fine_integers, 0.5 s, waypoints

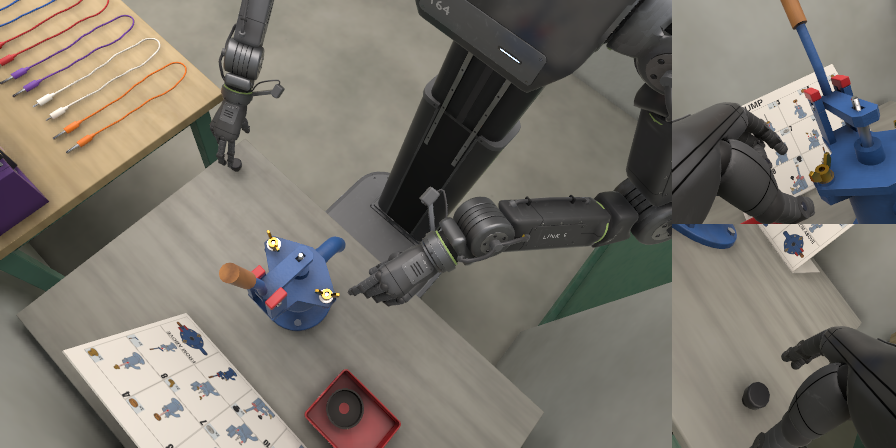R 310 -335 76, 0 0 -100, 94 33 0, 81, tips 12 -10 103, 20 87 105, 5 88 106, -8 33 56, -18 33 50. L 403 98 273, 34 -38 -86, -93 1 -37, 30, tips 12 -10 105, 12 -69 106, 5 -37 62, -9 -33 55, -18 -33 50. Base. Camera 616 144 962, -34 -20 -92, -68 73 9
30995,-33526,7602,-18097,-25624,18,8060,1240,-986,10343,1974,8651,10515,523,8759,10556,-840,3329,5555,-1781,3256,4976,40287,9754,27322,20417,-22325,8274,3004,1213,-1016,10477,1249,-6853,10578,544,-3707,6196,-866,-3333,5485,-1791,-3307,4996,0,0,0

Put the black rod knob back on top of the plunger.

32304,-33181,5409,-18145,-25689,16,6283,1243,561,10456,1983,7548,10551,543,7653,10502,-843,3335,5551,-1754,3250,4959,40270,9758,27329,20415,-22324,8282,3023,1207,-1044,10476,1252,-6935,10576,545,-3708,6206,-876,-3337,5502,-1763,-3306,4995,17,-1,4
